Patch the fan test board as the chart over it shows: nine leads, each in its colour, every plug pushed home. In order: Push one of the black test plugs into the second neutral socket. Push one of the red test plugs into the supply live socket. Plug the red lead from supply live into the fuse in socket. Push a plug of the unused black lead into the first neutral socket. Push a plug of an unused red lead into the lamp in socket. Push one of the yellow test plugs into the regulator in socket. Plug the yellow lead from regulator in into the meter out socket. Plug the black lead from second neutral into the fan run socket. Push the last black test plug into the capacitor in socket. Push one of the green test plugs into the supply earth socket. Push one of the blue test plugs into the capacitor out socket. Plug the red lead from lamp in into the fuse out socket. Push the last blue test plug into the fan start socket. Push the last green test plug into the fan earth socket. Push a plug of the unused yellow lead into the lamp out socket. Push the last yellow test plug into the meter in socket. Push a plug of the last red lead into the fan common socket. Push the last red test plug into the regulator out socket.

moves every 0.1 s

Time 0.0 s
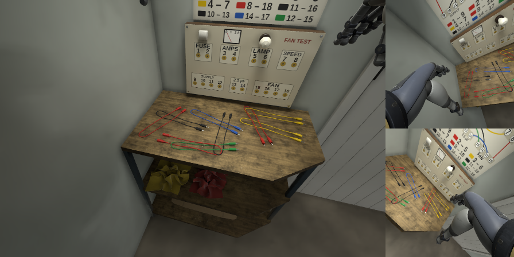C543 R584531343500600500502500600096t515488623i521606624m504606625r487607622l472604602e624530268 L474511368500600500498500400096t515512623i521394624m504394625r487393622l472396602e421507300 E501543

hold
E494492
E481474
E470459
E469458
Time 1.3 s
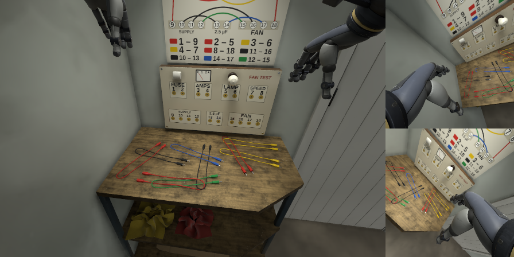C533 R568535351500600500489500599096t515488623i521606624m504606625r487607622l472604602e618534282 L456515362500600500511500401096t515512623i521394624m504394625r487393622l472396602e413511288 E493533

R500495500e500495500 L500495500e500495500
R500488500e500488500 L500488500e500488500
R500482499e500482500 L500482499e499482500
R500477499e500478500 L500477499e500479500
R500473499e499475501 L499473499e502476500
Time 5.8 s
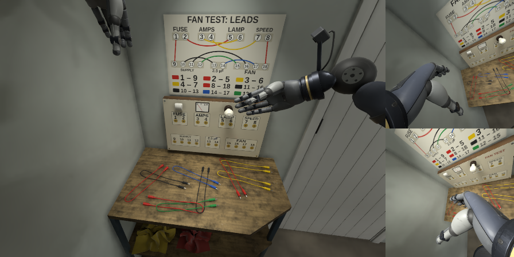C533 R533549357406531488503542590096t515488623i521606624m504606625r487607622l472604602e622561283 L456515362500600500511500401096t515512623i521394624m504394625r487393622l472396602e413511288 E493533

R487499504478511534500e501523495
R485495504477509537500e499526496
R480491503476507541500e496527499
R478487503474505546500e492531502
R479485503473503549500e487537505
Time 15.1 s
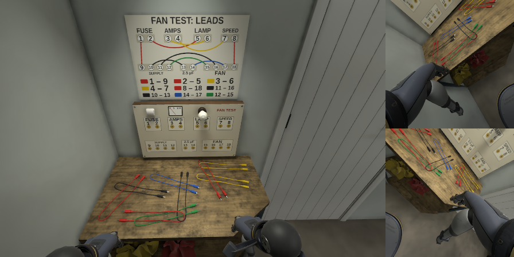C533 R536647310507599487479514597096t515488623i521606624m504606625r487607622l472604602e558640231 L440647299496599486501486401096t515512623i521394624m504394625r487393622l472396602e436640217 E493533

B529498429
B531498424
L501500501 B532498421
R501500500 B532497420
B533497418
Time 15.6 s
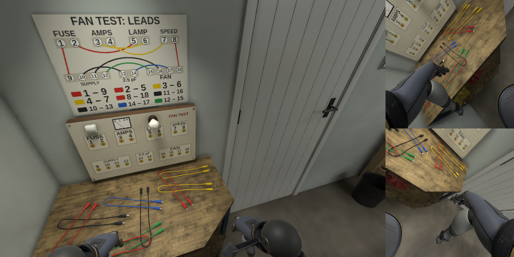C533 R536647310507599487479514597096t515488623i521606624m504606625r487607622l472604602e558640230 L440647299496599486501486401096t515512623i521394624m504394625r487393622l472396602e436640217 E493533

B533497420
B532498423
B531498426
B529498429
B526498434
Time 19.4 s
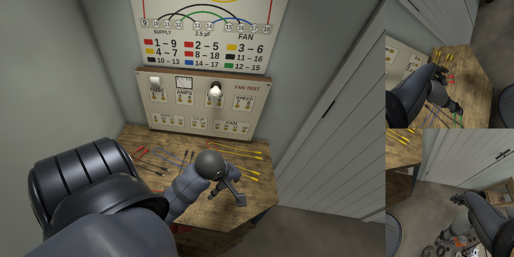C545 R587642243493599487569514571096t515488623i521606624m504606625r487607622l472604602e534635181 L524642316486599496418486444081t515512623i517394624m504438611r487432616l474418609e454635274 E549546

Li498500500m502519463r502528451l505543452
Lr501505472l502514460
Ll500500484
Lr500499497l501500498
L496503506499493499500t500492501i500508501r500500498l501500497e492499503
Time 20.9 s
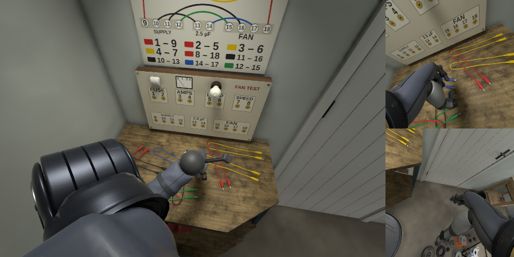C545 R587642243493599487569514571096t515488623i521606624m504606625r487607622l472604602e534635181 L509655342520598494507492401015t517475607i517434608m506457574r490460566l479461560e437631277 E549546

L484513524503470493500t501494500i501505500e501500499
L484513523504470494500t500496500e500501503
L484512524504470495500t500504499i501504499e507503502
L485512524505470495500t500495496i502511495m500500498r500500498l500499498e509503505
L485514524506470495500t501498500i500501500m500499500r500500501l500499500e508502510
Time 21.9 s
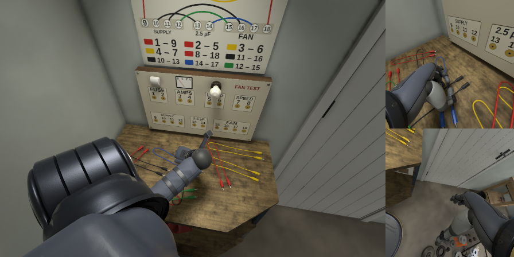C545 R587642243493599487569514571096t515488623i521606624m504606625r487607622l472604602e534635181 L492669370519590539591499459006t518468606i518438608m506457574r490460566l478461559e447634284 E549546

L491515516504480499500e514500515
L494512511503487500500e511501510
L497508506502493500500
L498503502501497500500
hold
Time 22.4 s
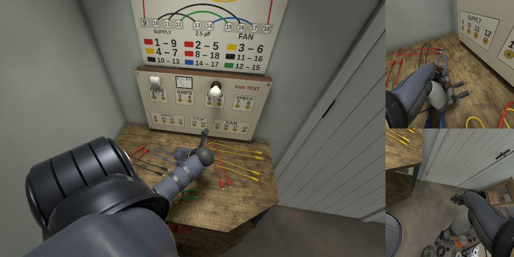C545 R587642243493599487569514571096t515488623i521606624m504606625r487607622l472604602e534635181 L490674374512588546597500475006t518468606i518437608m506457574r490460566l478461559e452634289 E549546

hold
hold
L499508511499500498500
L498516520499500496500
L497518520499500496500
L498517513
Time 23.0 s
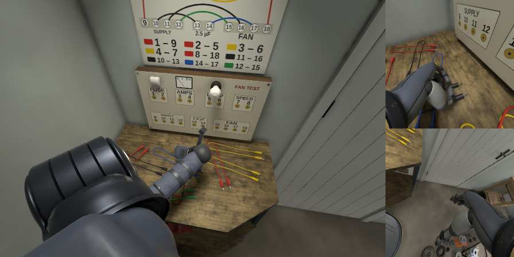C545 R587642243493599487569514571096t515488623i521606624m504606625r487607622l472604602e534635181 L489678379515588545597496475007t518468606i518437608m506457574r490460566l478461559e453634292 E549546

L499512506500500499500
L499507501
L499506499
L498506500
L495505501t498501501
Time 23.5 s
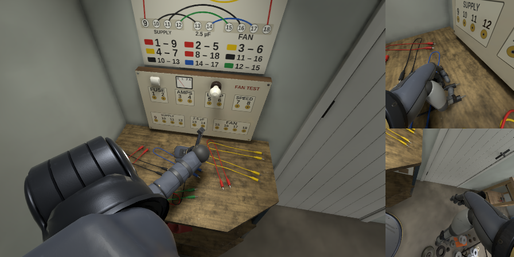C545 R587642243493599487569514571096t515488623i521606624m504606625r487607622l472604602e534635181 L489682382517588545597494475006t519468606i518437608m506457574r490460566l478461559e454633293 E549546

L491505502
L489505503t497501501
L489505502t497500500
L495504500500500504500
L500503499501500506500
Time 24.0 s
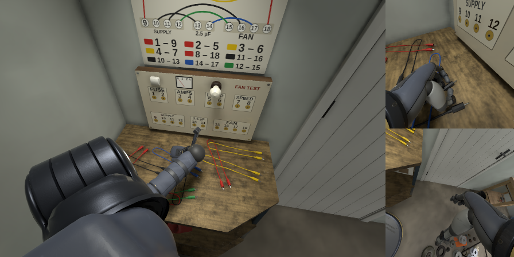C545 R587642243493599487569514571096t515488623i521606624m504606625r487607622l472604602e534635181 L485683383515588544597496475007t516469607i518438608m506457574r490460566l478461559e451633293 E549546

L502505498t501500500
L501506498501500502500i499500500
L501507499i499500500
hold
hold
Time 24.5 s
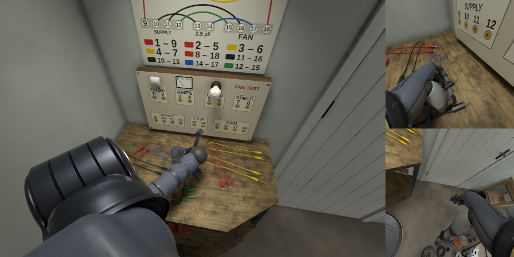C545 R587642243493599487569514571096t515488623i521606624m504606625r487607622l472604602e534635181 L485683383512588546597500475006t518468606i518438607m506457574r490460566l478461559e452633294 E549546

L501506499499499500500t500500501
L502502497499493500500t500496501i500504501e509500503
L504498495499487500500
L504498496500489500500i501504500
Lt500500499i500501499
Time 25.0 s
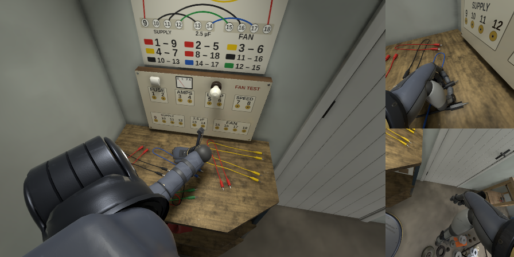C545 R587642243493599487569514571096t515488623i521606624m504606625r487607622l472604602e534635180 L485683381506588546599500488002t517465607i518440609m506457574r490460566l478461559e457634294 E549546

Lt501498497i501504497m500500498r500500498l501500498
Lm500500497r500500497
Lt500498499i500503499m500500497l501500497
L500497500t500497499i500503499m500500497r500500497
L497485503500500499500t500497500m500500497r500500497l500500498
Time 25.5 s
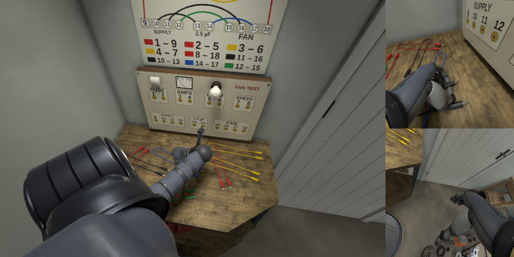C545 R587642243493599487569514571096t515488623i521606624m504606625r487607622l472604602e534635181 L486683381506588547599500488002t518466605i518441607m506456571r490460563l479460557e458634294 E549546

L492472507500501498500m500500497l500500498
L484466514499501496500m500500497r500500497l500500498
L477468520499502495500e481495513
L476472524499502495500t501496499m500500497r500499498l500499498e481493515
L478476524499502495500e485493515
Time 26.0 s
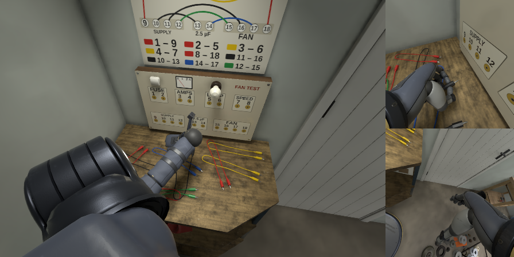C545 R587642243493599487569514571096t515488623i521606624m504606625r487607622l472604602e534635181 L477667389513588545599493486002t517465606i518441607m506456567r490460559l479460554e450632298 E549546

L478479526500501495500e488492516
L478483527500501496500m500499499r500499499l500499499
L484491524500501497500
L492499520500501498500
L498502513
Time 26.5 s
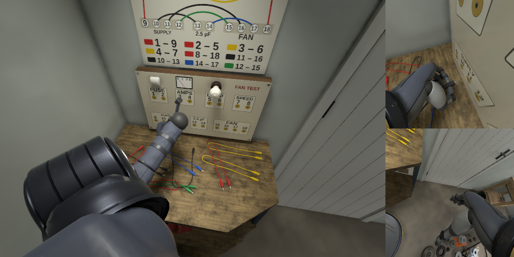C545 R587642243493599487569514571096t515488623i521606624m504606625r487607622l472604602e534635181 L469660402520587544598486484002t518465606i518441608m506455565r490459558l478459552e447628306 E549546

L500501506
hold
hold
hold
hold
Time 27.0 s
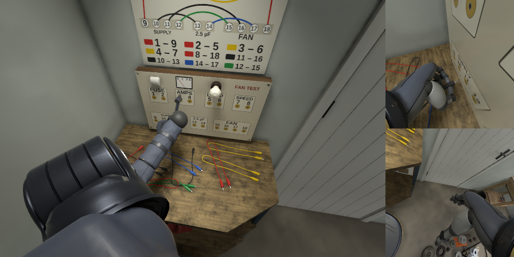C545 R587642243493599487569514571096t515488623i521606624m504606625r487607622l472604602e534635181 L469661404520587545598486484002t518465606i518441608m506455565r490459558l478459552e447628307 E549546

hold
hold
L501502504500504500500t500496498i501505498r500499499
L502503508500507500500t500494497i501506497m500500499
L501502508l500500499
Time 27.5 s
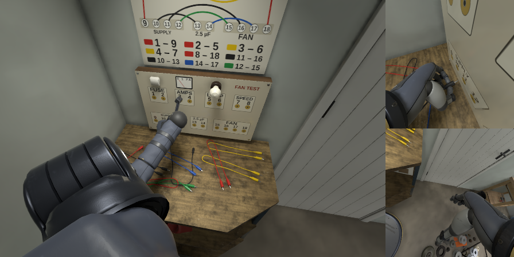C545 R587642243493599487569514571096t515488623i521606624m504606625r487607622l472604602e534635181 L469661405522587543597486479002t517465606i518441608m506455565r490458557l478459552e446627308 E549546

L501501506m500500498r499499499
L501500504
L501499503
L500498503
L499498503
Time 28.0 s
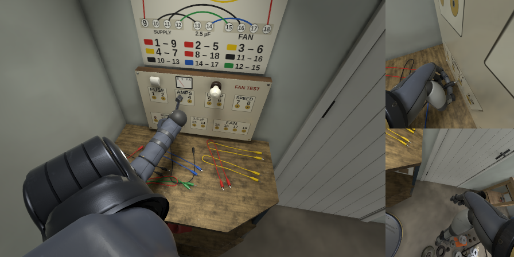C545 R587642243493599487569514571096t515488623i521606624m504606625r487607622l472604602e534635181 L469661408523587543597486478001t517465606i518442607m506455563r489457556l478459551e447627310 E549546

L498498502501500500500
L499497503t502494497i501506497
L500498504502500499500t502492496i501508496
L501499505502500499500t503491496i502509496
L501499505502500500500t503490496i502510495
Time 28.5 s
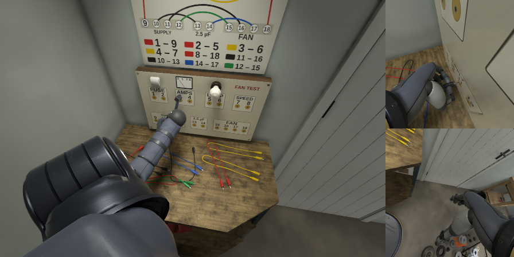C545 R587642243493599487569514571096t515488623i521606624m504606625r487607622l472604602e534635181 L469661409523586545596486478000t516464605i518442607m506455563r489457556l478459551e447627310 E549546

L502499505502500500500t503489495i502511494
Lt503488494i502513493
Lt504488494
hold
Lt505487493
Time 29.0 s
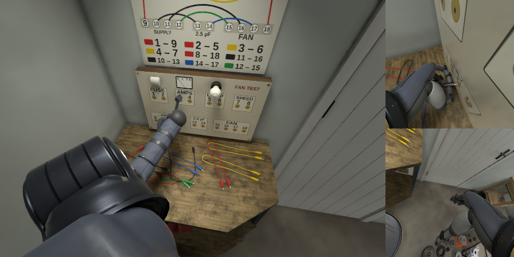C545 R587642243493599487569514571096t515488623i521606624m504606625r487607622l472604602e534635181 L469661409523586546597486478000t515464606i524443607m506455563r489457556l478459551e447627309 E549546

L501499502
hold
hold
hold
hold
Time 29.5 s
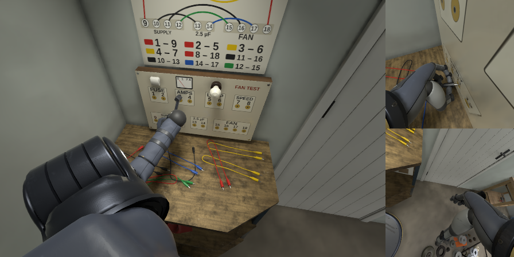C545 R587642243493599487569514571096t515488623i521606624m504606625r487607622l472604602e534635181 L469661410523586546597486478000t515464606i524443607m506455563r489457556l478459551e447627310 E549546

Lt506487492i497512492
hold
hold
Lt507486493i500512494
hold
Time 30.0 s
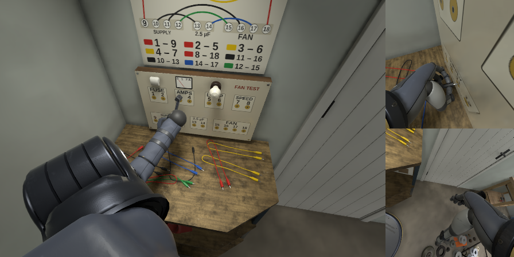C545 R587642243493599487569514571096t515488623i521606624m504606625r487607622l472604602e533635181 L469661410523586546596486477000t515464606i520443607m506455563r489457556l478459551e446627310 E549546

hold
hold
R500500501 L498500498
L497500493
L497500491
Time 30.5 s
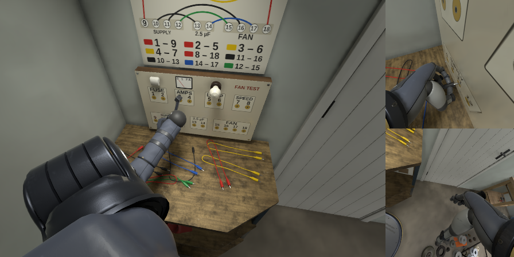C545 R587642243493599487569514571096t515488623i521606624m504606625r487607622l472604602e533635180 L469661408523585547596486477000t518464606i520443608m506455563r489457556l478459551e446627308 E549546

L498500492
L500499495t503490495i500508495m500499500r500499499
Lt501494497i500505496l500499499e496499500
L501500500
R500500499
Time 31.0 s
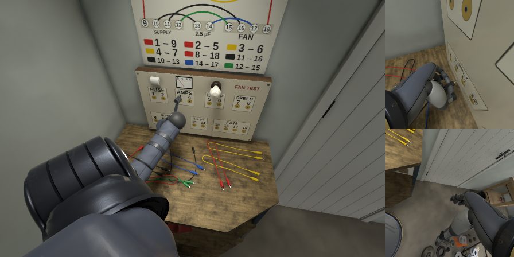C545 R587642243493599487569514571096t515488623i521606624m504606625r487607622l472604602e534635181 L468660406523585547596486478001t520464606i518442608m506455563r490456556l477458551e444627307 E549546

Lt500495497l501500500
hold
hold
hold
hold
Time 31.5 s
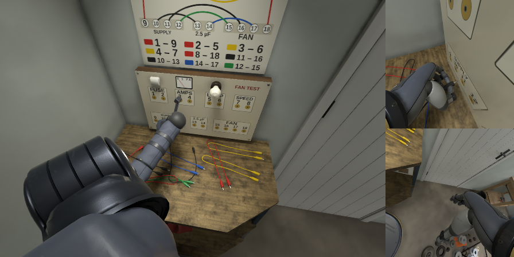C545 R587642243493599487569514571096t515488623i521606624m504606625r487607622l472604602e534635180 L469660406523585547596486477001t520464606i518442608m506455563r490456556l478458551e445627307 E549546

hold
R500500501 L499500499
hold
L501500500
L506499502500502500500
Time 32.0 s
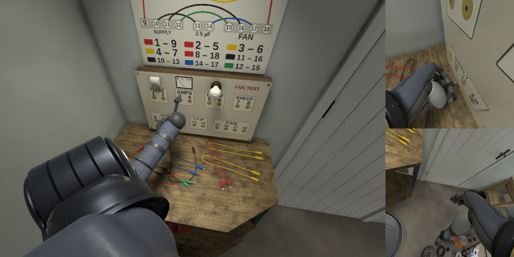C545 R587642243493599487569514571096t515488623i521606624m504606625r487607622l472604602e534635181 L469660406523585547596486477001t520464606i518442608m506455563r490456556l478458551e445627307 E549546

L509499503
L506499503
L502500503
L500500503
L500499503t499495498
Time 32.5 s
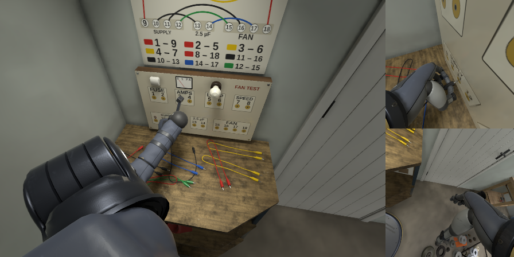C545 R587642243493599487569514571096t515488623i521606624m504606625r487607622l472604602e534635181 L471660408524585546596486476001t520464606i518442608m506455563r490456556l478458551e446627308 E549546

L500498503
L499497502
L499497502
L499497503501500499500
L500498504502500499500
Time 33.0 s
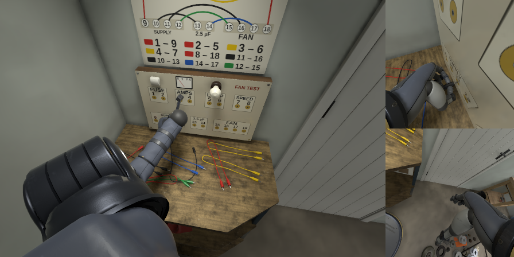C545 R587642243493599487569514571096t515488623i521606624m504606625r487607622l472604602e534635181 L471659409524585546596486476002t518464606i518442608m506455563r490456556l478458551e446627309 E549546

L501499504503500500500t501493497i501508495
L501500503502500500500t502491497i502509495
L502500503t502490496i502510494
R500500500 Lt502489495i502512493
Lt502488494i503513492
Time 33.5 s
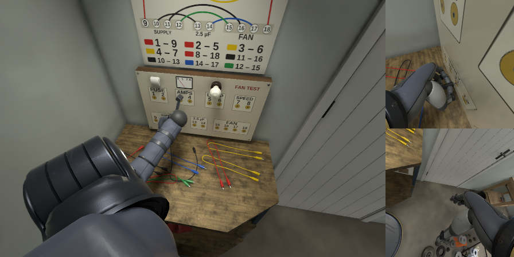C545 R587642243493599487569514571096t515488623i521606624m504606625r487607622l472604602e534635181 L471659410524584549596486476001t517464606i518442608m506455563r490456556l478458551e446627309 E549546

hold
hold
hold
L502500504502500499500t503486492i504515490
L503500507504500499500t503483491i504517489
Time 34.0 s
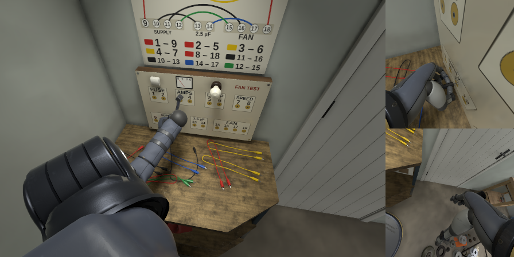C545 R587642243493599487569514571096t515488623i521606624m504606625r487607622l472604602e534635181 L471659410525583549596486476001t517464606i518442608m506455563r490456556l478458551e447627309 E549546

L503500508504500499500t503483490i504518488
L502498509504500499500
L502498510505500499500
L503499511504500499500
L503499510
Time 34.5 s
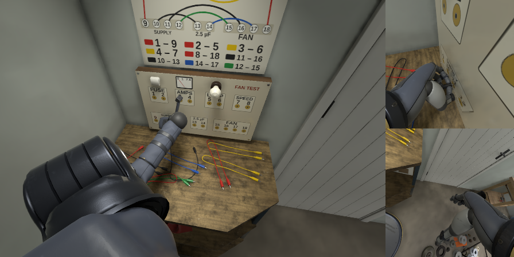C545 R587642243493599487569514571096t515488623i521606624m504606625r487607622l472604602e534635181 L471659413526579555596486476001t516464606i518441608m506455563r490456556l478458551e447627309 E549546

L502499508501500500500
hold
hold
hold
hold
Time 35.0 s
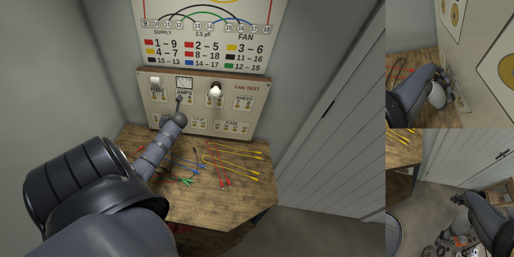C545 R587642243493599487569514571096t515488623i521606624m504606625r487607622l472604602e534635181 L471659414525579556596486476001t517464606i518441608m506455563r490456556l478458551e448627309 E549546

L501500503t502489495i502512494
L500500500t500498499i500502499
L499500493t500501500i500499500
L498501487t500503500i500497500
L497502481t500503500e489503485
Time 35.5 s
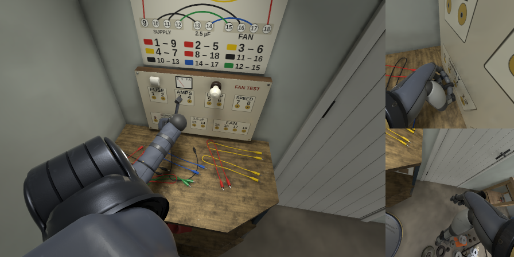C545 R587642243493599487569514571096t515488623i521606624m504606625r487607622l472604602e533635180 L471659410526579556596486476004t517466606i518439608m506455563r490456556l478458551e446628306 E549546

L497502479
L498502485i500498500m500501502r500501501l500501501
L499502493t500501500m500501505r500503503l501503503
Lm500500506r500501503l501503504
Lm500500506r500502507l501502505
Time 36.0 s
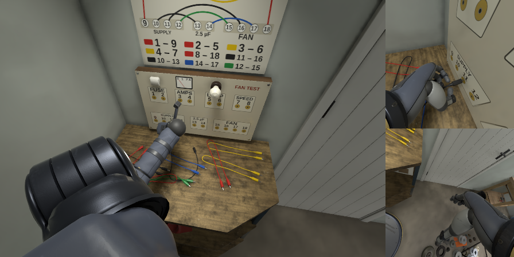C545 R587642243493599487569514571096t515488623i521606624m504606625r487607622l472604602e533635180 L470660404526579556596486476007t517468606i518437608m506455568r490458559l478461554e443629301 E549546

Lm500500506
L501500500m500501505r500501503
Lt500496501i500505500m500501504r500500504l500500504
L501500501
L500499501i500506499
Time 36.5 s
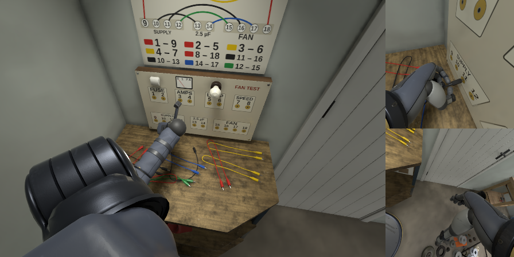C545 R587642243493599487569514571096t515488623i521606624m504606625r487607622l472604602e534635180 L470660405526579556596486476001t517465607i518441608m507457574r490460566l478461560e443629301 E549546

Li501506500
Lt500499500
Lt500501500i500505500
Lt501499498i501504498l501500499
L501499502t501490494i502511493m500500497r500500497l501499498
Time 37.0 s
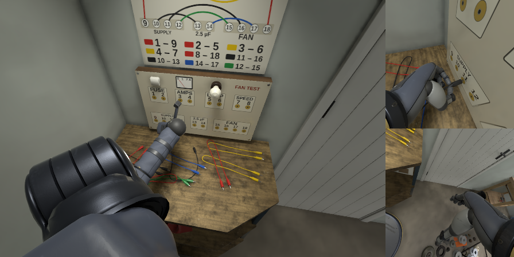C545 R587642243493599487569514571096t515488623i521606624m504606625r487607622l472604602e534635181 L470660405526579556596486476000t518465607i519445609m507457574r490460566l479461560e443629301 E549546

L502498503t502482489i504517488l501500497
L503497506t502481488i504519486m500500497r500500497
R501500500 L504497509501501500500i503518487m500500497r500500497l501500497
L505497511i504518488m500500497r500500497
L505497514t502484490m500500497r500500497l501500498
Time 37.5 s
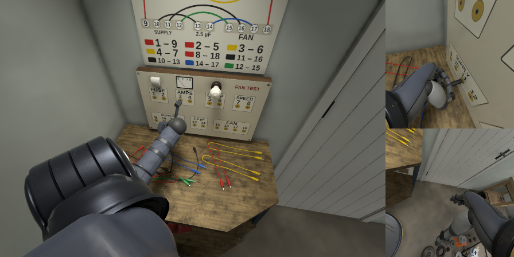C545 R587642243493599487569514571096t515488623i521606624m504606625r487607622l472604602e534635181 L471660407525579556596486476000t518462605i519446608m507456569r490460561l479461555e445629304 E549546

L505496516m500500497r500500497l500500498
L506496516
L506495516t502484490m500500497r500499497l500500498
L506495517
Lm500500497r500499498l500499498
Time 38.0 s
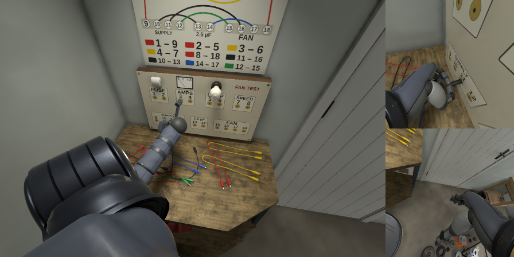C545 R587642244494599487569514571096t515488623i521606624m504606625r487607622l472604602e534635182 L471660408525579555596486476000t518461605i519446607m507456565r490459558l479461553e446629306 E549546

hold
hold
L503497508501501500500t502486492i504516490m500499500r500499500
L500498499500501500500t501494496i502507495m500500504r500500503l501501502
L495491489498501501500t500504501i500496499m500500509r500501504l500501504e488500492
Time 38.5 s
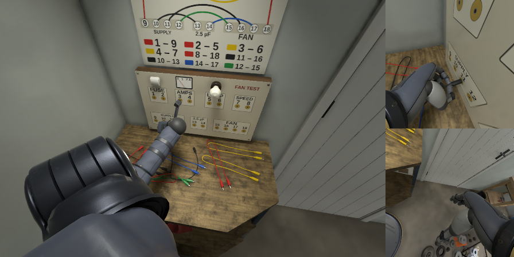C545 R587642243493599487569514571096t515488623i521606624m504606625r487607622l472604602e534635181 L470660406526579556596486476000t518462605i519446608m507456564r490458558l479460552e445629303 E549546

R500500501 L490483478498503502500t500507503i499492500m499500509r500501508l500501504e480499486
L480484470498506503500t499508503i499491500e470497478
L473493468498508504500t499505501i498494501m500500503l500500502e464494473
L470501472498510505500i499498500
L469506475497511505500r500500501l500500502
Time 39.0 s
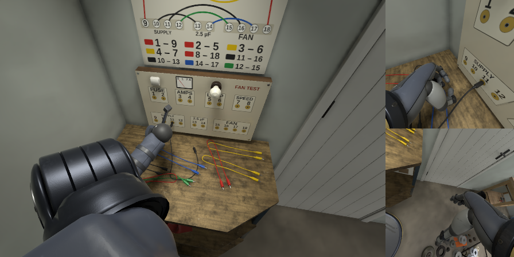C545 R587642243493599487569514571096t515488623i521606624m504606625r487607622l472604602e534635181 L458656391527583549593492463007t518469607i518437608m506457574r490459565l478461557e429626291 E549546

L468512476497511505500i500501500
L467517476498510505500l501500502e466482469
L464521477498510505500e467480471
R500500499 L465524480498510505500e472480474
L472526485499509505500l500500501e482485480
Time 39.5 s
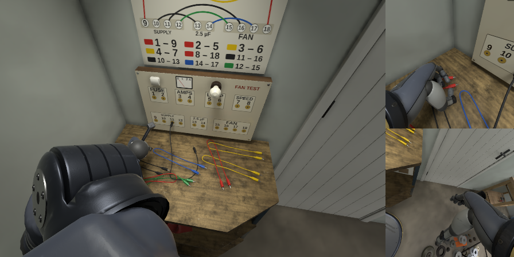C545 R587642243493599487569514571096t515488623i521606624m504606625r487607622l472604602e534635181 L440667379527587540585498447007t517469607i518438608m507457574r490459566l479461559e412617276 E549546

L481525490499506503500e490491487
L490517494499503502500
L496508497
hold
R500500500 L499501499500500500500
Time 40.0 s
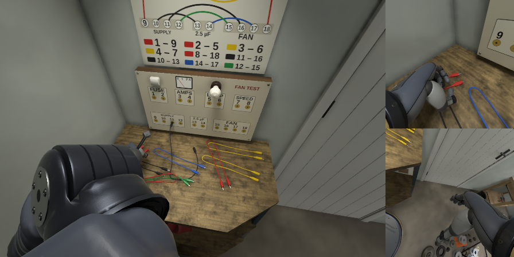C545 R587642243493599487569514571096t515488623i521606624m504606625r487607622l472604602e534635181 L436673377527588538582500443007t517469607i518438608m507457574r490459566l479461560e409615272 E549546

L500500500
hold
hold
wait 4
L502507510503500505500
L504515518506499509500
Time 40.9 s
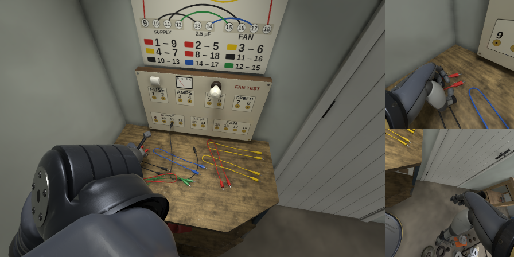C545 R587642243493599487569514571096t515488623i521606624m504606625r487607622l472604602e534635181 L436674379525588540582503443007t517469607i518438608m507457574r490459566l479461560e411616273 E549546

L505519517506498509500
L504517511504499506500
L502512505
L500507501
L500503499
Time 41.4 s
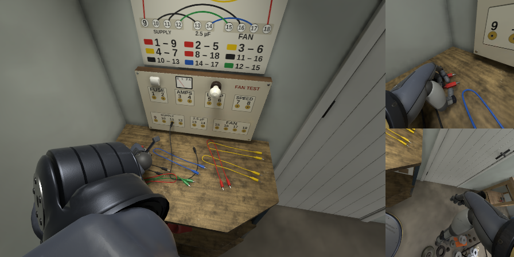C545 R587642243493599487569514571096t515488623i521606624m504606625r487607622l472604602e534635181 L437681384516588545582514444007t517469607i518438608m507457574r490459566l479461560e419623276 E549546

L502501499
L504500498
L505500497e501500499
L506500496e501500498
L505500496500500499500e500500499
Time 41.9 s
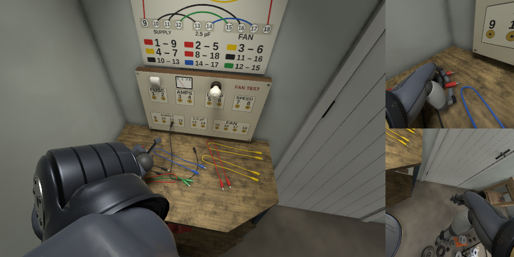C545 R587642243493599487569514571096t515488623i521606624m504606625r487607622l472604602e534635181 L439682383516588545582514445007t517469607i518438608m507457574r490459566l479461560e420623275 E549546

L501501499496500494500
L498501502493500489500
L497502503494500491500
L498505500
hold
